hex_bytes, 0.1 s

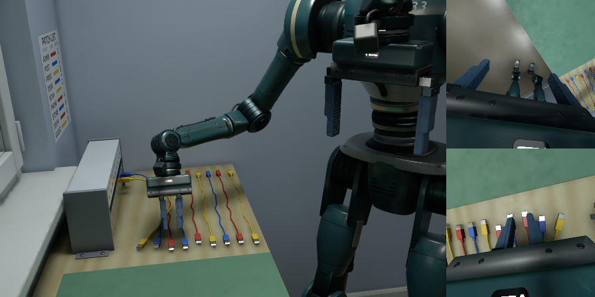R -146 552 1016, 7 87 -50, -99 0 -14, 24. L 191 188 573, 0 100 0, -73 0 68, 110. Base. Camera 615, -1 33 94, 100 4 0

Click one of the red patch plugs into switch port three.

7BD8178557F1800819C8D800800800800800800000800800800
